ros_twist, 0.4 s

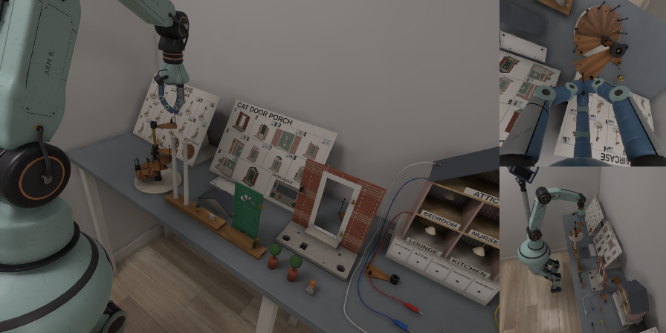R 444 117 1078, -1 1 -100, 15 99 1, 0, tips 0 -7 146, 7 4 146, -8 5 146. Base. Camera -152 -559 1418, 73 44 -52, 57 -82 10

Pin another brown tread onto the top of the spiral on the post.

twist: {linear: {x: -0.004, y: 0.003, z: -0.046}, angular: {x: 0.00, y: 0.00, z: 0.00}}
gripper: {position: 0.000}
thumb: {thumb_x: 0.000, thumb_y: 0.000, thumb_z: 0.000}
index: {index_x: 0.000, index_y: 0.000, index_z: 0.000}
middle: {middle_x: 0.003, middle_y: -0.002, middle_z: -0.003}
cmd_vel: {linear: {x: 0.000, y: 0.000}, angular: {z: 0.000}}
